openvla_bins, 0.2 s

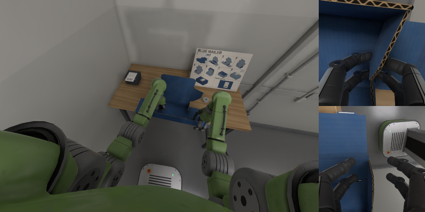R 258 122 725, -21 63 75, -17 73 -66, 58, tips 18 -38 147, 18 37 147, -18 37 147, -18 -37 147. L -3 15 834, 1 54 84, -99 -14 10, 0, tips 17 7 141, 18 -6 141, -18 -5 139, -18 8 141. Base. Head 8 56. Camera 1582, 0 -56 -83

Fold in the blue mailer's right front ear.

132 111 141 138 118 144 181 128 119 128 128 137 128 128 136 128 128 119 128 128 128 128 128 128 128 0 128 128 128 128 128 128 128 128 128 128 128 128 128 128 128 128 128
